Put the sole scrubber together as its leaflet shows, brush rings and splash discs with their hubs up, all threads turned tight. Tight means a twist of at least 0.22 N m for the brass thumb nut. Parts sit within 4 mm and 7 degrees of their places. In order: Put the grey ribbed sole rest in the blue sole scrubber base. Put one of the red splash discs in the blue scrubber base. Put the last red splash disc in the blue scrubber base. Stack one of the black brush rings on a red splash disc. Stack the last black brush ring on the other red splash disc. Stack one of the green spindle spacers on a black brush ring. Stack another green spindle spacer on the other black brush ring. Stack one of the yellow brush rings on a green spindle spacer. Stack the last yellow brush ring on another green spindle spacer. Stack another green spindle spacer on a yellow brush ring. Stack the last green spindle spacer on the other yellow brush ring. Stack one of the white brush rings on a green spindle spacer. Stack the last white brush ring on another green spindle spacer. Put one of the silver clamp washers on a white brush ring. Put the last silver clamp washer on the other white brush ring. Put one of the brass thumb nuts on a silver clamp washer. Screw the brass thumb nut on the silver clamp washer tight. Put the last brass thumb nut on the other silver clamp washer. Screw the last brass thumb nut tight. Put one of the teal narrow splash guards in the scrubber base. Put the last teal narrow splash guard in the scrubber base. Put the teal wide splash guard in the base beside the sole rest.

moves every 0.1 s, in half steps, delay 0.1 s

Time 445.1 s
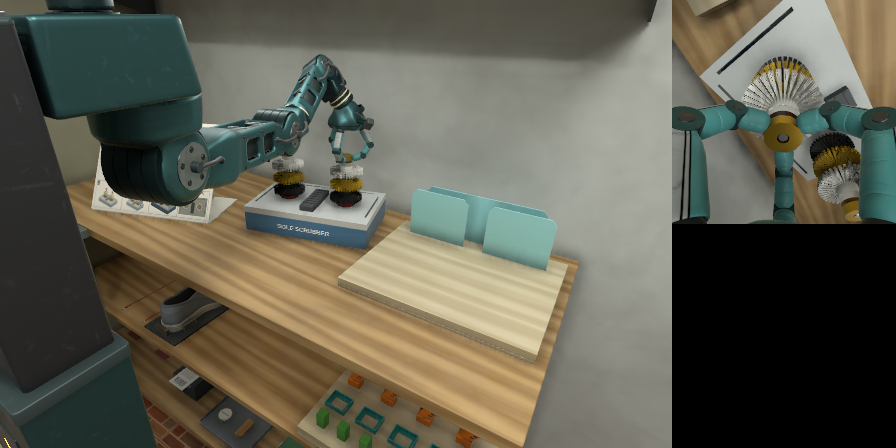C527 R512590521500600500400500503028t500477636i518511635m480511635e474550461

R502496501500480500500t500499500i501501500
R502498501500448500500t500498499i502501499m499501499
R500500500500430500500m499501499
R501502498500422500500
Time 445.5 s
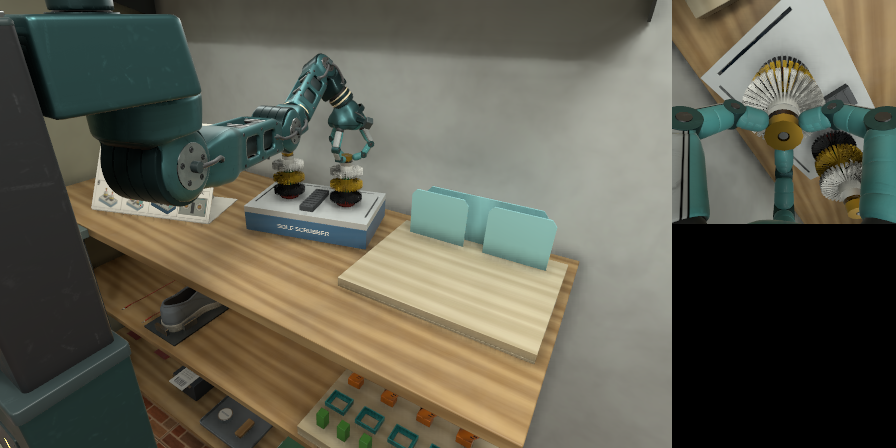C527 R512590521500600500402500480032t500475635i521512635m479512635e475559460

R501502498500418500500t500499500
R501500498500418500500i501501501
R500500500500436500500t500504501i498499502m503498501
R502500501500468500500
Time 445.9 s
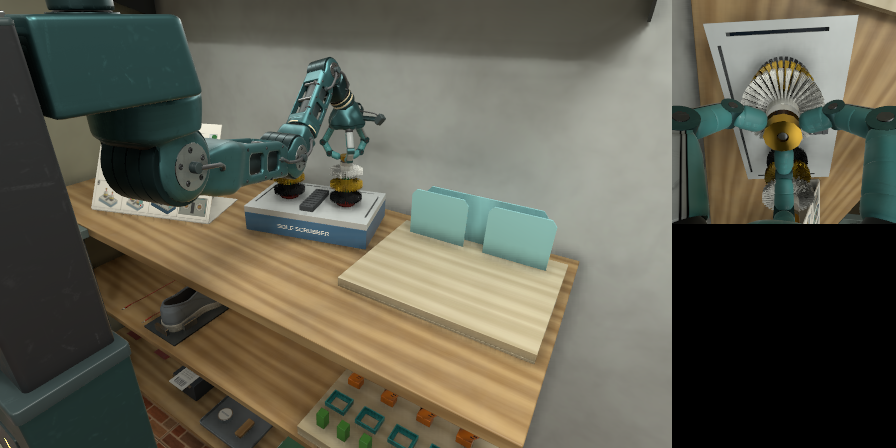C527 R512590521501600500430500428034t500474635i521512635m478513635e478567456

R500500500499508502500m500500501
R501500498501550503500t500501499i498499498m502499498
R501502498500576500500t500503497i494497495m506496495
R500500500500582500500t500505497i493496495m508495495
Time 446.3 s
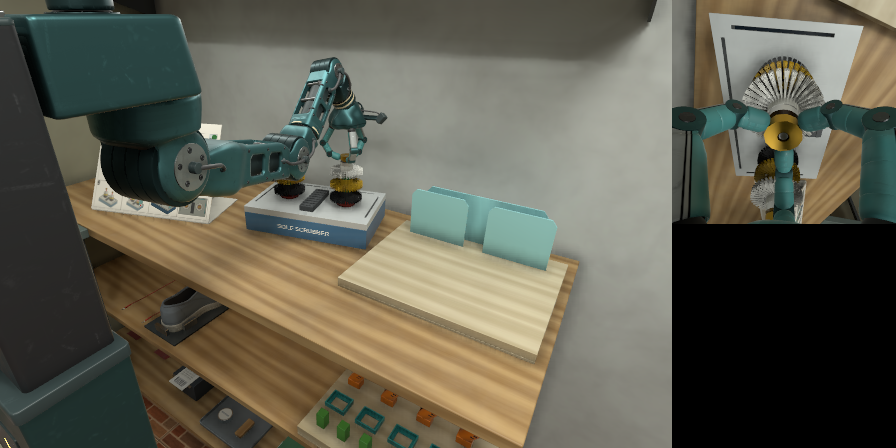C527 R512590521500600500419500441030t500477636i520511636m479512636e477565458

R500498500500580500500t500505497m509495495
R500498500501578498500t500506497i492495495m509495495
R500498500499564497500t500504498i495497497m506497497
R500496500499536497500t500501500i499499500m501500500
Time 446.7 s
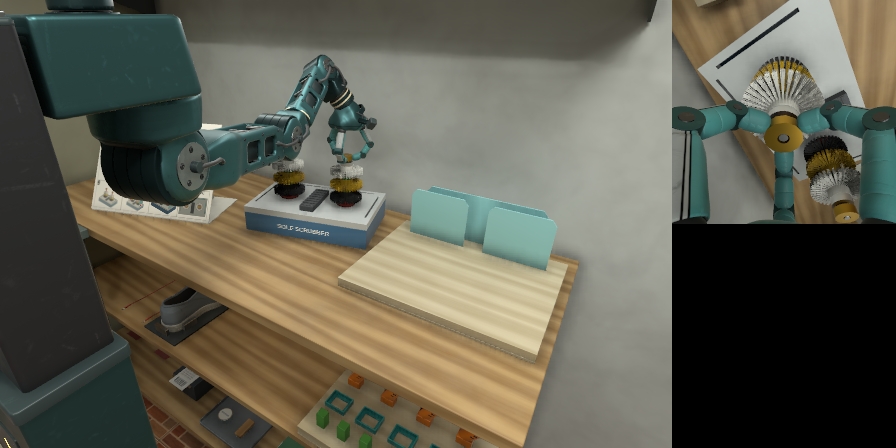C527 R512590521500600500400500496028t500478635i519511635m480512635e474551461

R500496500500502500500t500499500i501500500m499501500
R500498500502466501500t500498500i501501500m498501500
R500500500500440500500t500498499i502501499
R500502500500426500500
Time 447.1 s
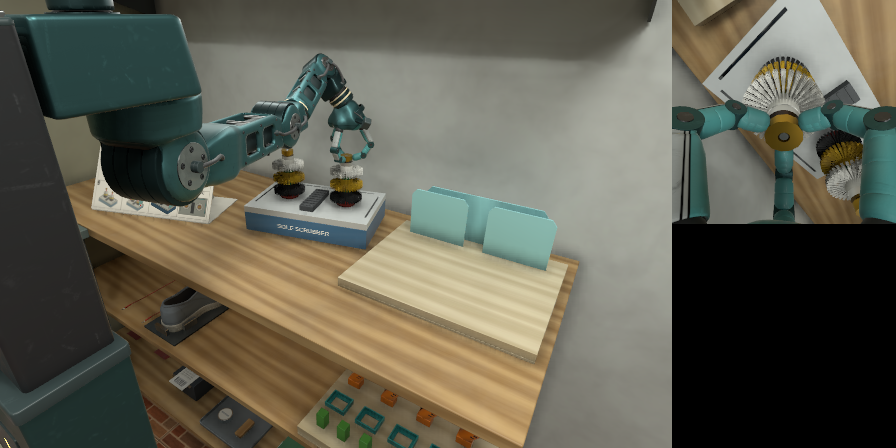C527 R512590521500600500401500488032t500476635i520512635m478513635e474557460

R501500498499420502500t500499500
R501500498499418502500
R500500500500422500500t500502502i500500502m500500502
R501500498500448500500t500503501i497498501m503498501
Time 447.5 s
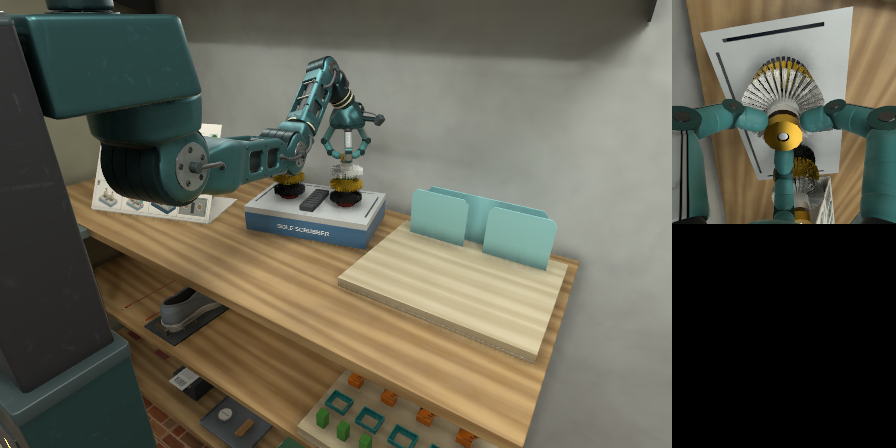C527 R512590521500600499425500434034t500475635i522513635m478513635e478567457

Rt500503501i497498501m503498501
R500502500500526500500t500501499i498499499m502499499
R500502500500564500500t500505497i494497496m507496495
R500500500500580500500t500509494i490494492m512493491
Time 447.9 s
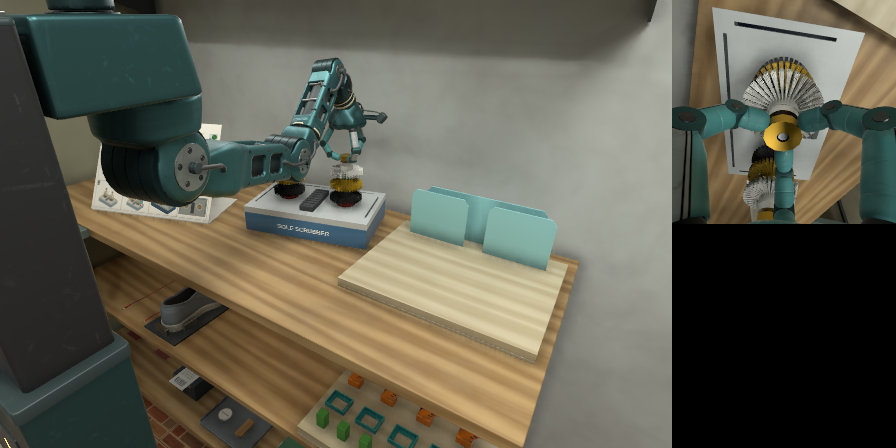C527 R512590521500600499425500434030t500477636i519511636m479512636e477566457

R500500500500582500500t500508495i491495494m511494493
R500498500501580498500t500508496
R500496500501576498500t500507497i493496497m509495496
R500496500501554498500t500503499i497498499m504498498
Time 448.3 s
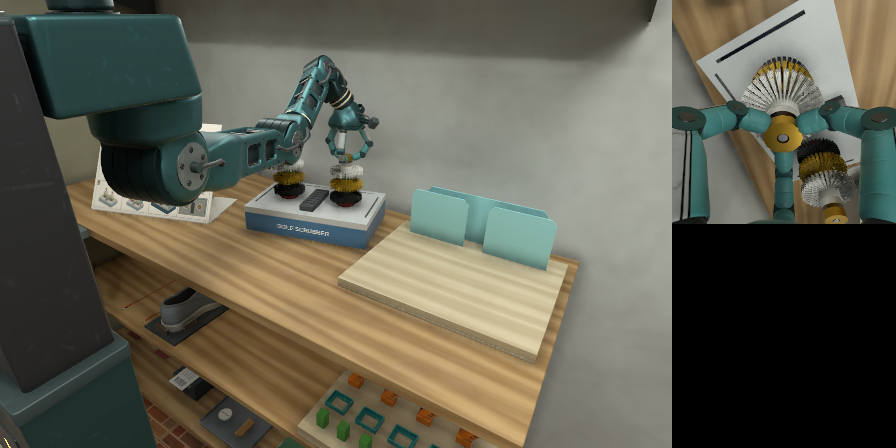C527 R512590521500600500401500489027t500478635i518510634m480512635e474553461

R502498501500524500500t500500499i500500499m501500500
R502498501500486500500t500499499i501500499m499500499
R502498501500452500500t500498499i501501499m499501499
R500500500500434500500t500498500i501501499m499501499
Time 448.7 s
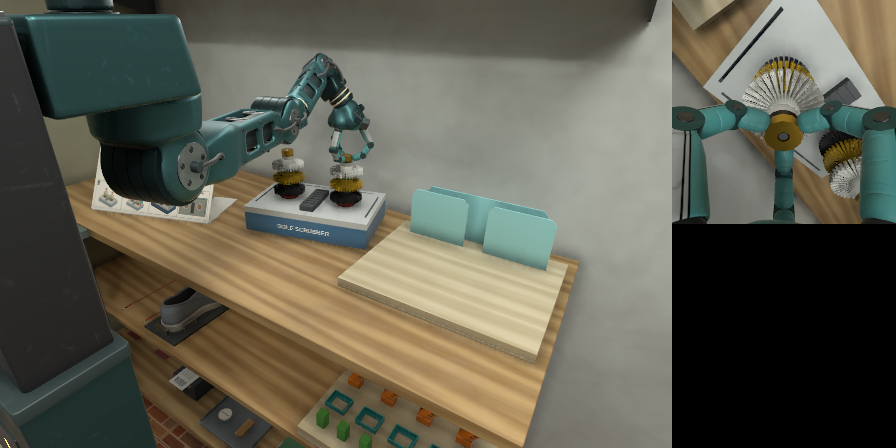C527 R512590521500600500400500495031t500477635i520511635m478512636e474555461

R500502500500424500500
R501502498499418502500t500499500
R501500498499418502500
R500500500500430500500t500503501i499499502m502499501
